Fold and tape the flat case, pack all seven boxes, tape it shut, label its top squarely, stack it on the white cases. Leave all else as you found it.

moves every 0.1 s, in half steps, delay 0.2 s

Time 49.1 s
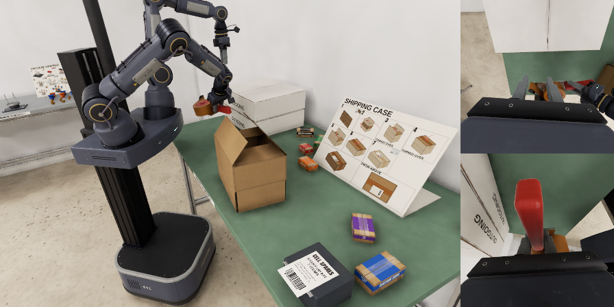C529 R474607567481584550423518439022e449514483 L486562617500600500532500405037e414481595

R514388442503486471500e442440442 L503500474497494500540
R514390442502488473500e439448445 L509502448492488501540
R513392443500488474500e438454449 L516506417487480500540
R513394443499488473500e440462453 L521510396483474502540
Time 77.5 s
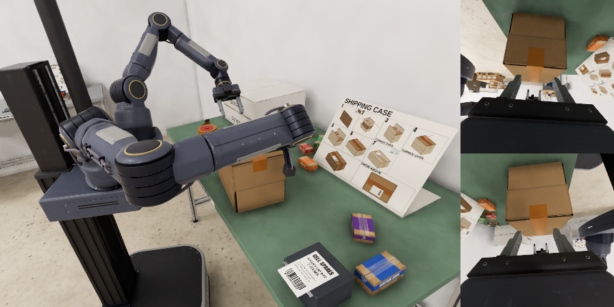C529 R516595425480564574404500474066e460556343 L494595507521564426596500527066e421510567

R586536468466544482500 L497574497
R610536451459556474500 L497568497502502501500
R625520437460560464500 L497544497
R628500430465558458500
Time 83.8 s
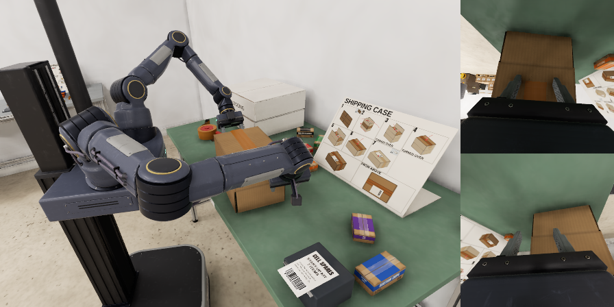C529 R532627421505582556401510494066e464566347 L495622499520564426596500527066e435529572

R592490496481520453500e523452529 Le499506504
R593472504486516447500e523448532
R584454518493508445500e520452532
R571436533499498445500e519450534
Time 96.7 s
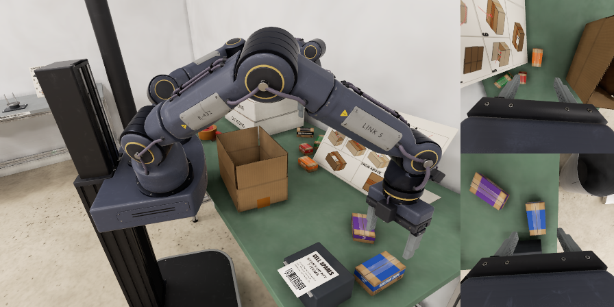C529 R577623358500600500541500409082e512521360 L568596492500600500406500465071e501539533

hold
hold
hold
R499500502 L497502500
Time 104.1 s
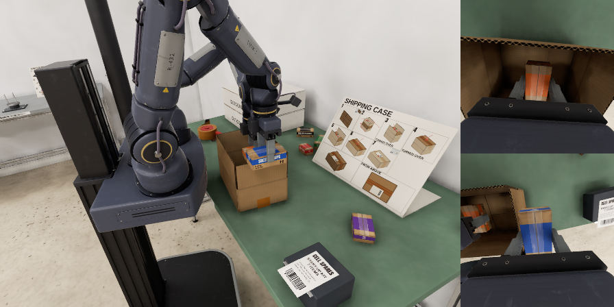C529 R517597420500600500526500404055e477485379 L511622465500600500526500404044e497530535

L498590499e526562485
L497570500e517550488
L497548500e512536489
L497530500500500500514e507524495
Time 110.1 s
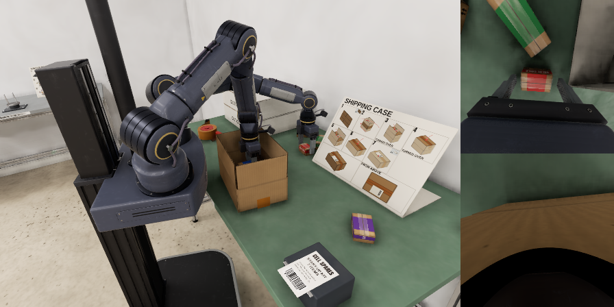C529 R508646483500600500526500404055e500520443 L575651523500600500530500404086e502567538

hold
R500498497500500500514 L498498499500502500464
R500498497500500500508
hold
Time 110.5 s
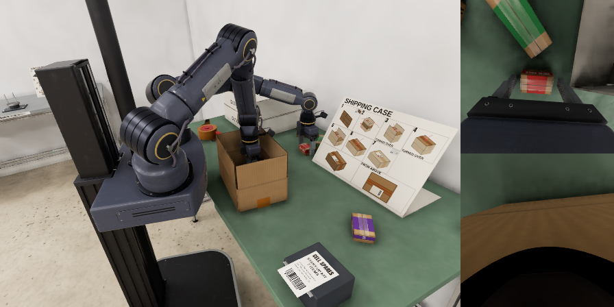C529 R508648483500600500526500404055e501522444 L575652524500600500529500404086e502567538

hold
hold
hold
hold
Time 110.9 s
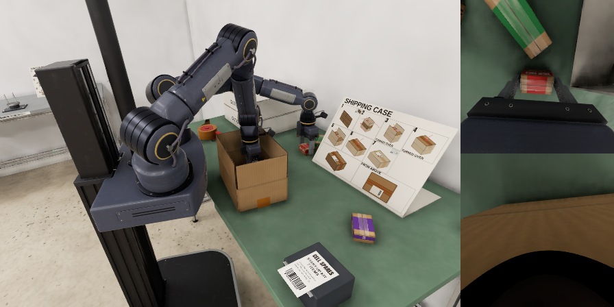C529 R508648483500600500526500404063e501521444 L575652524500600500529500404060e502567538

hold
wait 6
R498474499
R498444499
R498412499
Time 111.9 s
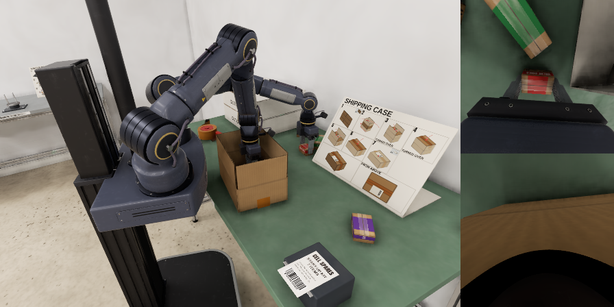C529 R509646483500600500526500404063e500520443 L575652524500600500529500404059e502567538

R497392497 L496494499
R498382499 L496474499
R500378497500498500518e483440436 L495448496501502498500
R499378494500490500500 L489418485500516500500
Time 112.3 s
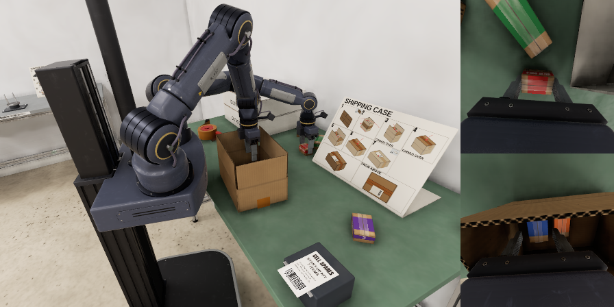C529 R508628483501600500526500404063e498510436 L574651524500600500529500404059e502567538

R507386485499482502500 L477398478500534500500
R533418460499478502500 L467392470500542500500e477432525
R560454433500476500500 L461396463500544500500e474436522
R576482415500476500500 L461398460500546500500e477440515
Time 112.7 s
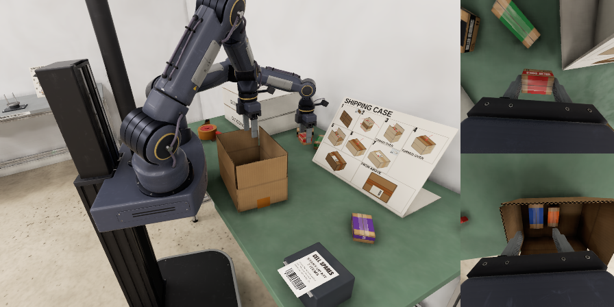C529 R510603481500600500535500406066e493498423 L571634521501600500513500401059e499556542

R579494407500476500500 L459396461500546503500e477442509
R579498407500474500500 L457396462500546503500e478442505
R577500410500474500500 L455400457499546502500e479448503
R578500409500474500500 L447410448500546500500
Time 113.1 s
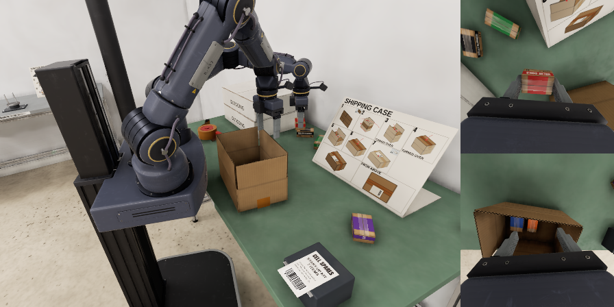C529 R528600461500600500554500416081e498496403 L562610512500600500476500403059e492539547

R581498408498474499500 L436428439500546500500
R581498408498476499500 L425452430500546500500
R580500410498476499500 L417472424499546502500e486478501
R577506410500474500500 L416490420500546503500e494490501
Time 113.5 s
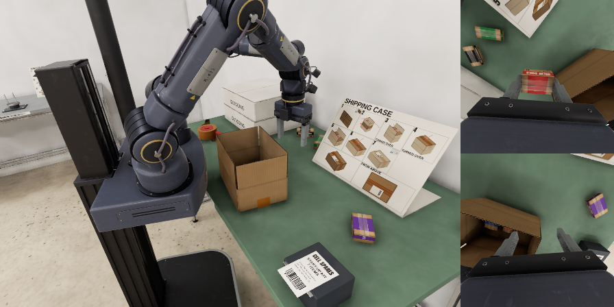C529 R543600444500600500567500426081e501498393 L551595502501600500448501415059e488531547

R578514412500474500500 L416500420499546502500e499490494
R574528413498474499500 L416506420499544502500e506496489
R569542420500474497500 L416512423500544500500e514502486
R565556424500476500500 L417518421500546500500e524506481
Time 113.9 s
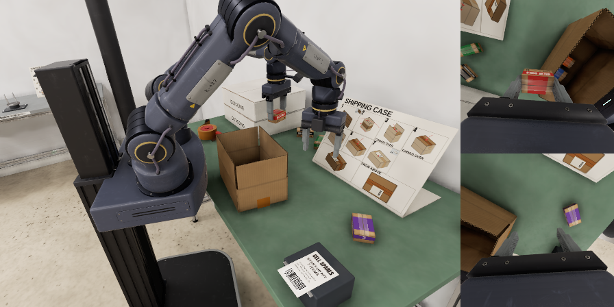C529 R560602424499600500580501440081e506503383 L533594486500600500422500437059e485526547

R566566427500476500500 L419522425499544502500e529508475
R564572429500474497500 L434520438499536502500e527510473
R559568432500474497500 L453514456499526502500e522508479
R547554446498480499500 L472506477499514502500e513506487
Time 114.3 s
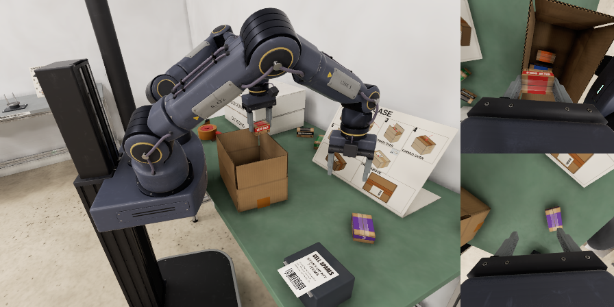C529 R575615408499600500590501456081e514515376 L516598470500600500406500465059e489526543

R535540461498486499500
R518520481 L497498500
R505504494501498498500
hold
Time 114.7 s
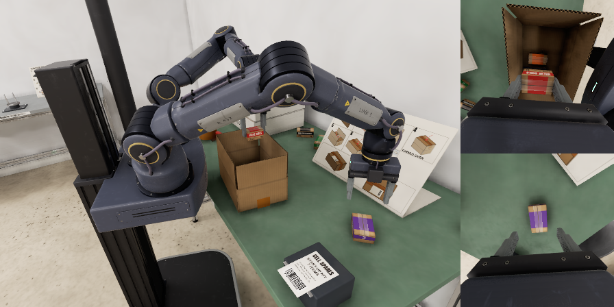C529 R584626397499600500595500468081e520528372 L511599466500600500403500474059e492527540

hold
hold
hold
R497498503
R496498505 L499500502
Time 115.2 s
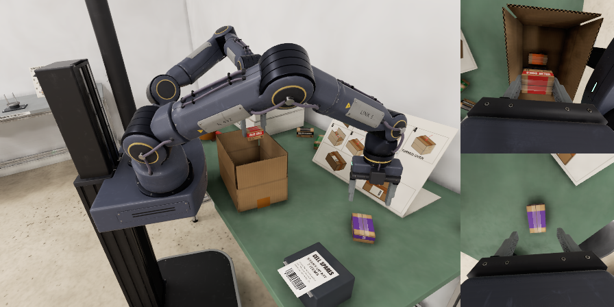C529 R584626397500600500595500468081e520529372 L511599466500600500404500474059e492527540

hold
hold
hold
R497512500 L498518496
R497528500 L499540492501498498500
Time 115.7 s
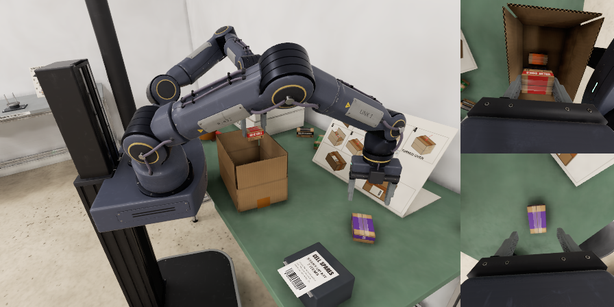C529 R584626397500600500595500468081e520529372 L511600466500600500404500474059e492527540

R498542499 L499564492e526538490
R500548500 L498582496
R499558502 L497592500
R497562500 L497594500e524558496
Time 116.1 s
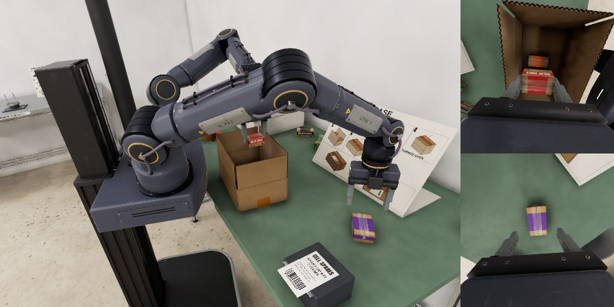C529 R584632397500600500595500468081e522532372 L512608464500600501404500473059e495531539

R497554500 L498590499
R497544500 L497590500
R498534499 L499572502498500499500
R497528500 L497556500e508544499
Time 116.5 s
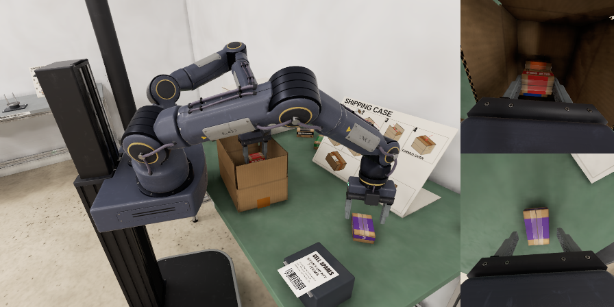C529 R584644397500600500595501468081e525540374 L512628464500600501404500473059e501544537

R497520500 L499536502
R499516502 L497524500
R498508499 L497512500
hold
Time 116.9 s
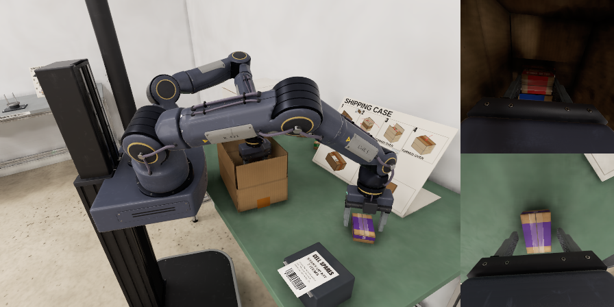C529 R584651397500600500595500468081e526544374 L512641464500600500404500473059e503552536

R497498500 L500498500
R499498502498500499464 L500498500500500500514
L500498500500500500508
R497498500500500500500
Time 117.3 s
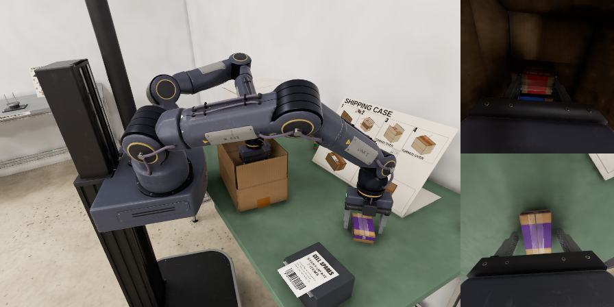C529 R584652397500600500595500468081e526545374 L512643464500600500404500473059e503553536

hold
hold
hold
hold
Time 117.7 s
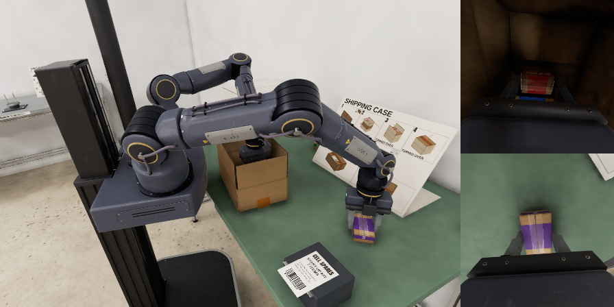C529 R584652397500600500595500468053e526545375 L512643464500600500404500473067e503553535

R499498502500500500491
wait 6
R497472500 L497474500
R496444502 L497446500
R487414513500504500500 L497414500e484448510
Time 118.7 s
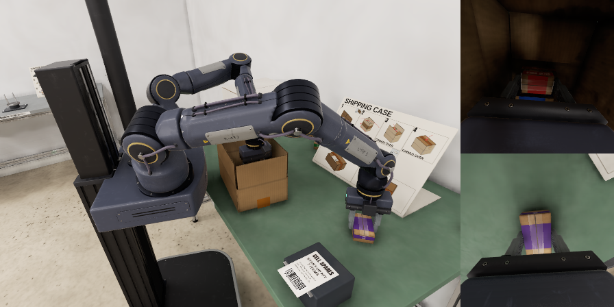C529 R584651397500600500595500468053e526544374 L512641464500600500404500473067e503552536

R474398525500510500500 L499390502500500500504e477436512
R465390533500512500500 L499380502500496500500e473430511
R459392537500512500500 L497382503500492500500e470432509
R457392540500512500500 L503388518500480500500e458436522
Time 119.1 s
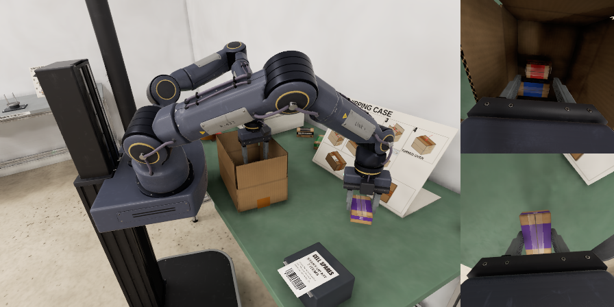C529 R581634401501600500593499464053e522532374 L512623464500600500404500472067e500542537

R457396540499512502500 L508404540500466500500e448444532
R457394542500514503500 L518436575499458502500e435460550
R453400544502514501500 L524474603500456503500e431482562
R445410553500512500500 L530492618502454501500e427490564
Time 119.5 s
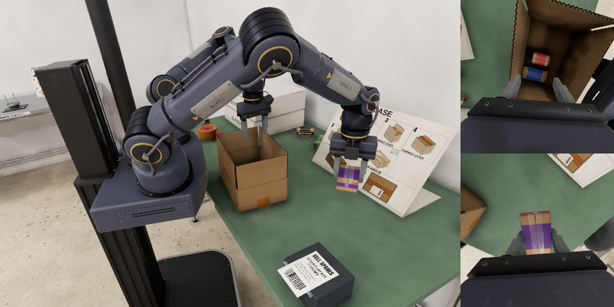C529 R572611409500600500590499456053e513515376 L513601470501600500410501456068e491528542

R434426565500512500500 L528494619500456500500e427490554
R423452574500512500500e469464519 L528494617500456500500e432492545
R419478576500512500500e477474522 L528494614500456500500e442494533
R415492581502512501500 L531494616501456498500e447496526
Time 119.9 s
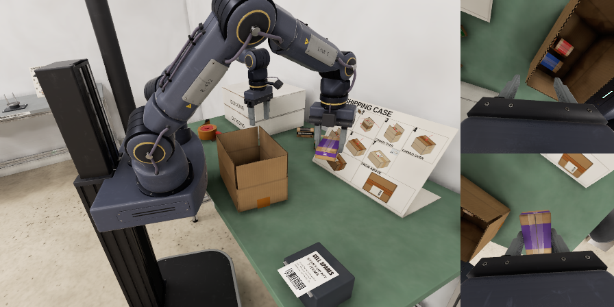C529 R560594421501600500585499447053e504502379 L520599495500600499429499429071e475524555

R415496581502512501500 L528494614501458498500e457498521
R413498581500512500500 L528494614503456500500e466504519
R414498579500512500500 L528494614502458501500
R414498579502514501500 L528496614500458500500
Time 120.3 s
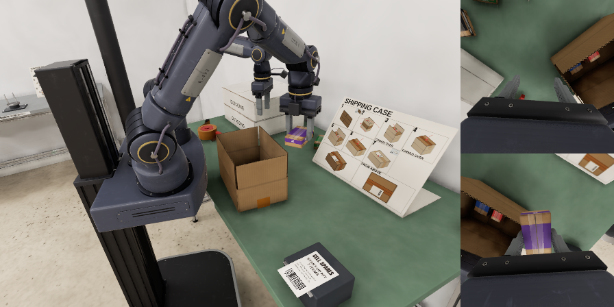C529 R542592439501600500580499440053e498496385 L527598520500600499456499410071e463523562

R419500576502512501500 L528494611501456498500
R431500565502510501500 L529494615503456500500e498516509
R449498546500508500500 L529492615503456500500e508524509
R475498521 L528494611500458500500e513524506
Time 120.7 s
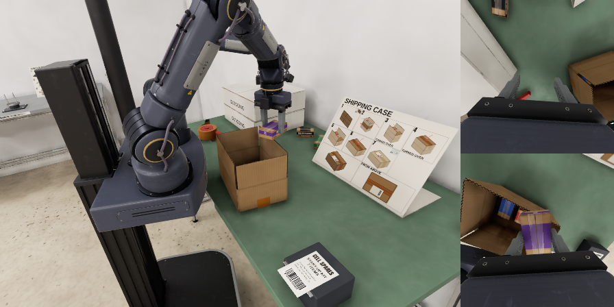C529 R525592456501600500574500433053e495493395 L533597545500600499487499401071e459524564

L529494607501458498500e522524502
R497498497502500501500 L523496589503466500500
L516496562503476500500
L507496532501486498500
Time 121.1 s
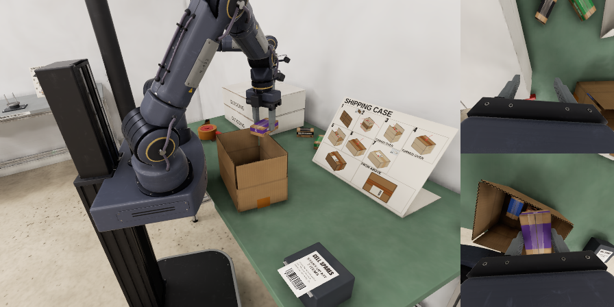C529 R520592461500600500572499430053e494492399 L540596569500600499519499402071e461529565

hold
hold
L500498497
hold
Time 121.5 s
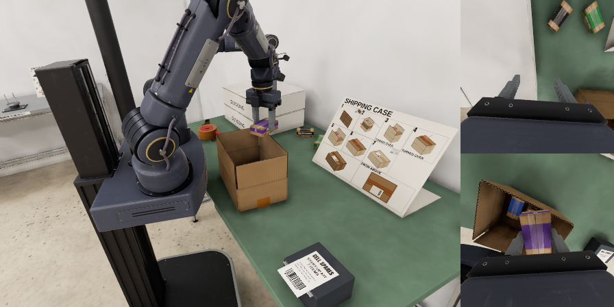C529 R520592461500600500572500430053e494492399 L542596575500600499527499404071e464531565

hold
hold
R499500494 L498496496
L498496493
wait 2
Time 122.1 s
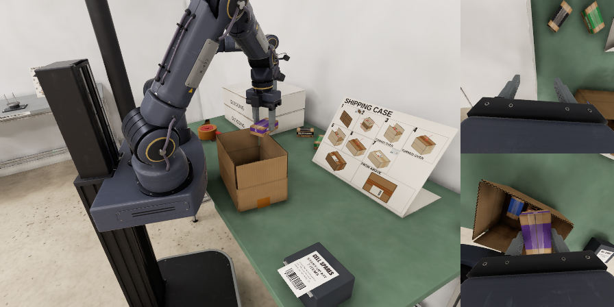C529 R520592461500600500572500431053e494492399 L542596575500600500527500404071e464531565

hold
B500503497
B498511489
R498498499 B495522476
